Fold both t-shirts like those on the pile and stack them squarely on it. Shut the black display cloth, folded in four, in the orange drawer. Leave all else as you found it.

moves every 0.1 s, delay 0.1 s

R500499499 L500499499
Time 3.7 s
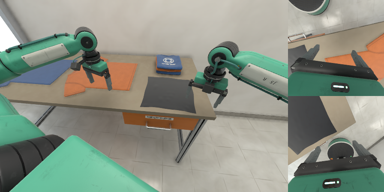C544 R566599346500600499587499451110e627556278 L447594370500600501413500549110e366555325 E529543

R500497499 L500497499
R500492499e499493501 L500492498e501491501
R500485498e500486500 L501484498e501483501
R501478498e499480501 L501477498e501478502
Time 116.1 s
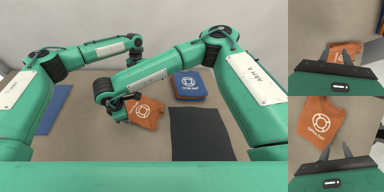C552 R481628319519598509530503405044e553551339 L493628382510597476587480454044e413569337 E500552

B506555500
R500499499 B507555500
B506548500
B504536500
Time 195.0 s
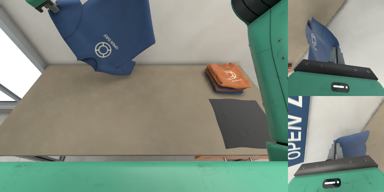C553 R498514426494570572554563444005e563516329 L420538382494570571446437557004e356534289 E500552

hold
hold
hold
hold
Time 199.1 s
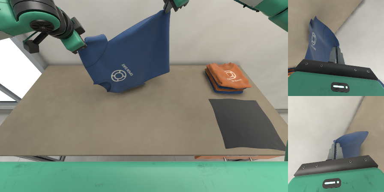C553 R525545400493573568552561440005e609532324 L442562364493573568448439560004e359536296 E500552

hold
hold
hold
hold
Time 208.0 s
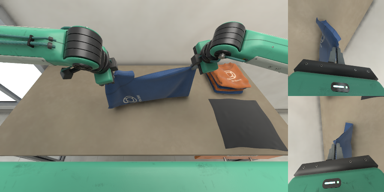C552 R559592362501584554523553418005e644555298 L468586343501584554478448582004e375537314 E500552

R508524476 L508518480498502501500
R507524476497502501500 L507517480497502501500
R507523476496503501500e507505488 L506517480496503501500
R506524476495504501500 L505516481496504502500
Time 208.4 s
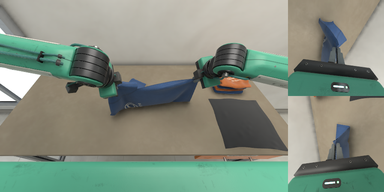C552 R562602352501586551520550416005e648560292 L471594335501586551481450585004e379539318 E500552

R506523476496504502500 L505515481496504502500
R506524476496504502500 L506515481495504502500
R506523476496503502500 L507514482495503502500
R505523478496503502500 L506513483496503502500
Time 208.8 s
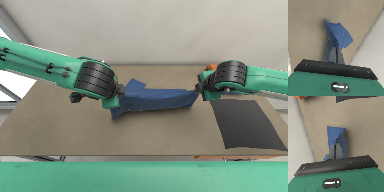C552 R565612344501588547515546412005e651563286 L474601329502589546486454588004e383541321 E500552

R505521480496503501500 L505512485497503501500
R504517482497503501500 L505509487497503501500
R503514485497502501500 L504507489497502501500
R503511488498502501500 L503506491498502501500
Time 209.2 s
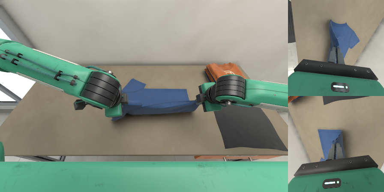C552 R567622334501591541509541409005e653566281 L477607322502591541491460591004e387544325 E500552

R502509490498502501500 L502505493
R501507491 L501503494499501500500
R501505493 L501502495499501500500
R500503496
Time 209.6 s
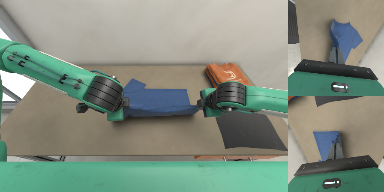C552 R568626330501592539506538408005e654568278 L478609319501592539494462592004e390545326 E500552

R500500498
L499500499
hold
hold
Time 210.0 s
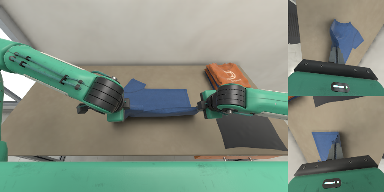C552 R568627329501592539506538408005e655568277 L478609318502592538494462592004e390546326 E500552

hold
R498499500
L498499499
R498499500
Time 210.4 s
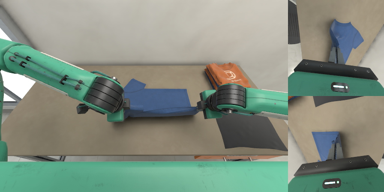C552 R568627330501592539506538408005e655568278 L478609318502592538494462592004e390546327 E500552

hold
hold
hold
hold
L499500499
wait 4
R500502497499501500500 L500501498499500501500
R500505494497501500500 L500503497497500501500
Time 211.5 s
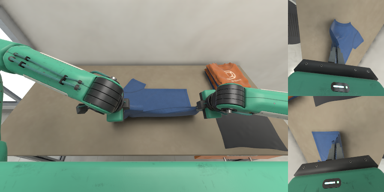C552 R568627330501592539506538408005e654568278 L478610318502592538494462592004e390546326 E500552

R500507493496501500500 L500504496496501500500
R499508492496501500500 L500505496496501500500
R499511489495501500500 L500507496496501500500
R500513488494501501500 L500509495495501501500
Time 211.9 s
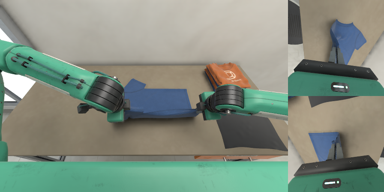C552 R568630327501594534505534406005e654569278 L478611317501594533495467594004e390547327 E500552

R501515487493501501500 L500510494493501501500
R500516486492502501500e499502502 L501511494491502501500
R500516485490502501500e497502504 L500512495490502500500
R500515488490502501500e498501504 L500512496490502500500
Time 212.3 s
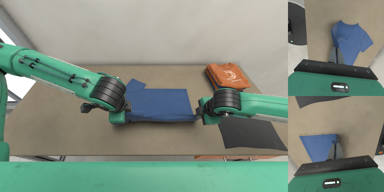C552 R568637322501597524502524403005e654570278 L479616316500597524498476597004e390550327 E500552

R499513491490502500500e498504506 L500511497491501501500
R499510494491501500500e497504507 L500510499492501501500
R499507497493501500500 L499509505494501500500
R499505499495500500500 L499508511495500500500
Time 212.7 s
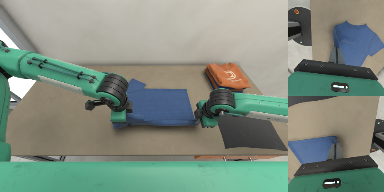C552 R568642319500599510500510401004e653571280 L479621315500599511500489599004e389554327 E500552

R499504500496500500500 L499507518496500500500
R500504501497500500500 L499506523496500500500e496503498
R500504502497500500500 L499507525496500500500e498502499
R499503502496500500500 L499507525497500500500
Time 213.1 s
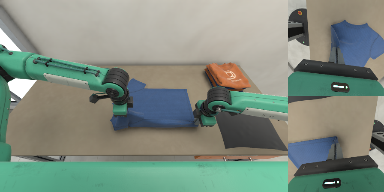C552 R569644319500600504500504400004e652572282 L479624322500600504500496600004e387556326 E500552

R499503502 L500509523498500500500
R500504501498500500500 L499513521
R500503502 L499515520
R499503503 L499517520500500500500
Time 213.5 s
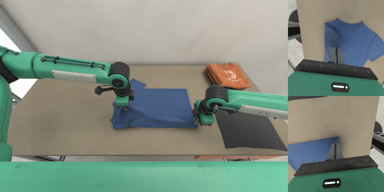C552 R569646320500600500500500400004e652573283 L479628331499600500500500600004e387559326 E500552

R499503503 L500519519
R499504503 L500520518
R499504502 L499520516
R500503502 L499520513
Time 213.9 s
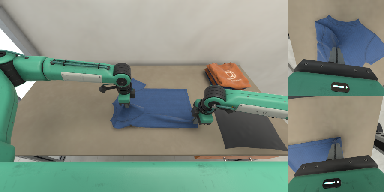C552 R569648321500600499500499400004e651573284 L479637341499600499500501600004e389564327 E500552

R500502502 L499518510e505508502
R499502502 L499516507e505506502
R499503501 L499514505
R499502501 L500512504
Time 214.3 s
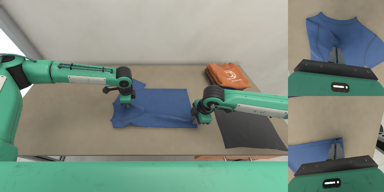C552 R569650322500600499500499400004e650574285 L479644345499600499500501600004e391567327 E500552

R500501501 L500509502
L499508501
R499500500 L499506500
R499501500 L499505500
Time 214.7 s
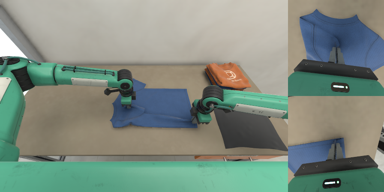C552 R569651323500600499500499400004e650575285 L479649347499600500500500600004e391570328 E500552

hold
hold
hold
hold
hold
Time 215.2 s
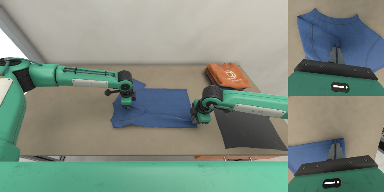C552 R569651324500600499500499400004e650575285 L479651347499600500500500600004e392570328 E500552

R499500501 L500501501500500499500
R499501503501500500500 L500503503
R499502504 L500504504
R499502504501500500507 L500504504500500499508
R499501503 L499502504
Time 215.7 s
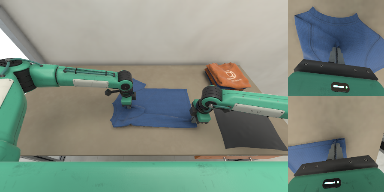C552 R569652325500600500500500400004e650575286 L479652349500600500500500600004e392571328 E500552

R499500503500500500508 L499500503501500500514
R499499503 L499499503
R500498503500500500508 L499499503500500500507
R500498503 L499499503
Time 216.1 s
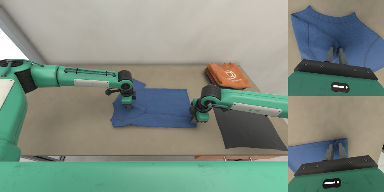C552 R568653326500600500500500400019e649575287 L479652351500600500500500600020e392572328 E500552

R499498503500500500507 L500499502500500500508
R499498502 L500498502
R499498502 L499497503
R500494502 L499494502
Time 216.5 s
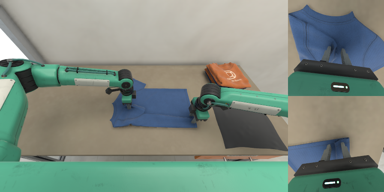C552 R568652328500600500500500400034e649575287 L479652352500600500500500600035e392572328 E500552

R500489501 L499490501
R499486500 L499486501
R499485500500500499503 L500485501
R499485501e499493504 L500485501
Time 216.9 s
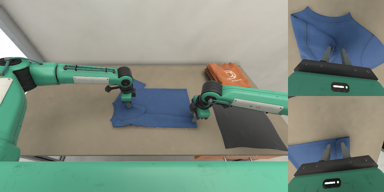C552 R568649329500600500500500400034e649574287 L479649353500600500500500600035e392570328 E500552

R499487501e500492503 L499487500
R499492500 L499492500
hold
hold
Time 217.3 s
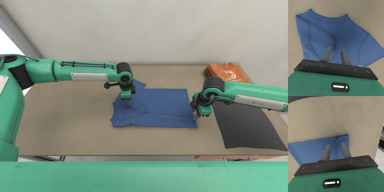C552 R568644329500600500500500400037e649572288 L479644354500600500500500600035e391568328 E500552

hold
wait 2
R500497503 L499497502
R500495507 L500495507
R500493513 L500493513
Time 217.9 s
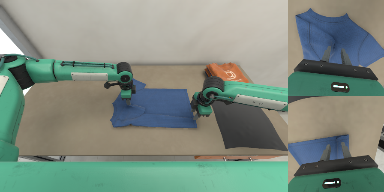C552 R568644330500600500500500400037e649571288 L479644354500600500500500600035e392567328 E500552

R500491517 L500492518e507493504
R500490524 L500490525
R501490528501499501500 L500490529
R501491531 L501492531
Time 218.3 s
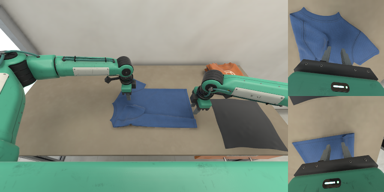C552 R569641337500600500500500400037e647571291 L479641362500600500500500600035e394565329 E500552

R501493532 L500493532
R500495531 L500495532
R500497530 L500497532
R500499530 L501500532e520501508
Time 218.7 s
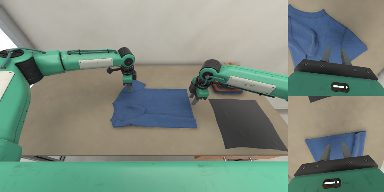C553 R570638351499600500500500400037e644570296 L479638375500600500500500600035e399565331 E500552

R500501530 L501502531
R500504531 L500505531
R500508530 L500508530
R500512529e484502518 L500512530
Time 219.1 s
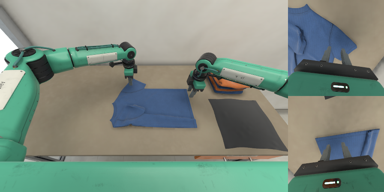C553 R570639362499600500500500400037e639571303 L480639387500600499500501600035e406566334 E500552

R500514529e483503518 L500514530
R499513525e484507515 L500514526
R499511519 L500511520
R499508512 L500508512
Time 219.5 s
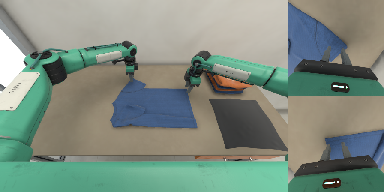C553 R570645376499600500500500400037e633573309 L480645401500600499500501600035e416570336 E500552

R499505507 L500505507
R500502503 L499502503
hold
L499499499
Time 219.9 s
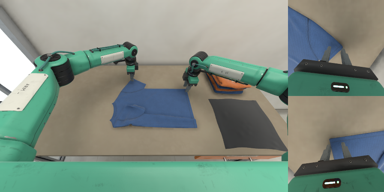C553 R570648380499600500501500400037e630574311 L480648406500600500500500600035e420573337 E500552

R499498499
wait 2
R499503499 L499503499
R500506499 L499506499
R500509498 L500509499
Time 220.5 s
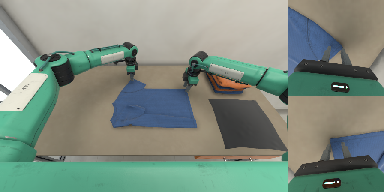C553 R570648380499600501500501400037e630575311 L480648406500600500500500600035e420573337 E500552

R500509498500501499500 L500509499
R500509498 L500509499
R499507498 L499508499500499500500
R499504499
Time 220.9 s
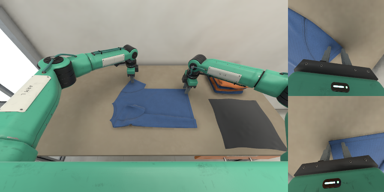C553 R571653380500600500500500400037e630576311 L481653406500600500500500600035e421575336 E500552

L499501498
hold
hold
hold
